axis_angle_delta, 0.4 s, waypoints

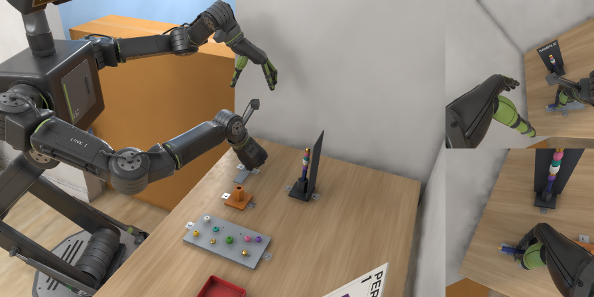R 608 50 825, -16 69 -71, 82 -31 -49, 0, tips 15 36 124, 16 57 125, 6 44 69, -10 40 61, -21 40 55. L 597 108 1046, 0 0 -100, -100 0 0, 96, tips 15 12 123, 21 -106 124, 4 -106 125, -13 -107 122, -28 -104 102. Base. Camera 660 -936 1515, -12 82 -56, 99 14 -1

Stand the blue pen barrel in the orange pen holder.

right position: -0.3 -2.8 3.3; rotation: -0.88 -0.15 0.45 20.5; thumb: 0.2 1.8 -0.7; index: 0.3 -1.7 -0.7; middle: 0.0 0.0 -0.4; ring: 0.0 0.1 -0.4; little: 0.0 0.1 -0.3
left position: 0.0 0.0 0.0; rotation: 0.99 0.13 0.01 0.1
base: 0.0 0.0 0.0
